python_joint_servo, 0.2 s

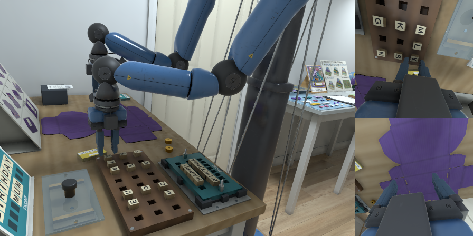R joints 10 9 104 0 -113 -10, 476 -283 111, 0 0 -100, 0 -100 0, 94. L joints -23 19 76 0 -95 114, 516 31 33, 0 0 -100, 100 2 0, 29. Torso joints 790. Base. Camera 663 676 369, -47 -82 -33, -88 46 9
right.servo_j([0.169, 0.161, 1.820, 0.001, -1.979, -0.169])
right.gripper.move(0.094)
left.servo_j([-0.403, 0.334, 1.329, -0.002, -1.665, 1.992])
left.gripper.move(0.029)
torso.move(0.790)
base.move(0.000, 0.000, 0.000)

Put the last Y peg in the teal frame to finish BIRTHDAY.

left.servo_j([-0.402, 0.334, 1.324, -0.002, -1.658, 1.991])
